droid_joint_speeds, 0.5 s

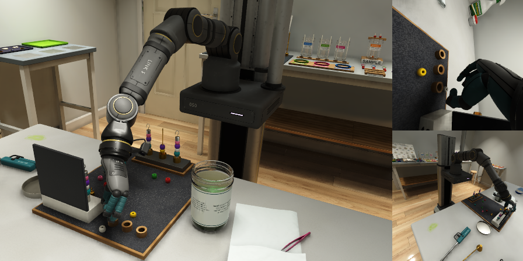R joints 3 68 5 59 -127 -19 71, 705 47 786, 35 -21 -91, 62 79 5, 12, tips 15 22 90, 14 56 91, 6 36 62. Torso joints 527. Base. Camera 1087 427 1201, -82 -41 -40, -46 89 4

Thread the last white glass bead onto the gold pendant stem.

[-0.01, 0.16, -0.03, -0.18, 0.00, -0.04, 0.01, 0.85, 0.000, 0.000, 0.000, 0.000, 0.000, 0.000, 0.000, 0.000, 0.000, 0.000, 0.000, 0.000, 0.000]
